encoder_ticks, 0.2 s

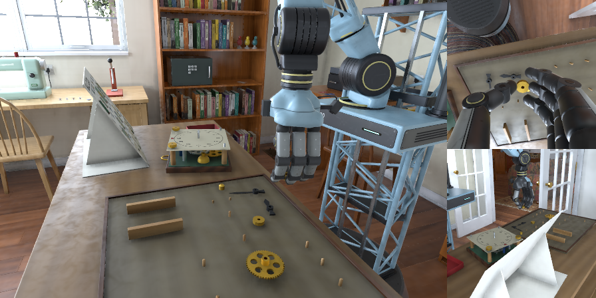R joints 24 34 60 121 -40 46 -9, 537 231 123, 2 3 -100, 35 94 4, 21, tips 0 -21 176, 30 15 176, 0 24 178, -30 15 176. Torso joints 475. Base. Camera 912 663 396, -42 -83 -38, -89 45 2
2316,2437,2728,3427,1593,2571,1951,21,0,-21,176,30,15,176,0,24,178,-30,15,176,475,0,0,2048

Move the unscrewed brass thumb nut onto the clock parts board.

2237,2465,2654,3430,1559,2517,2067,6,0,-14,174,30,15,176,0,13,175,-30,15,176,475,0,0,2048
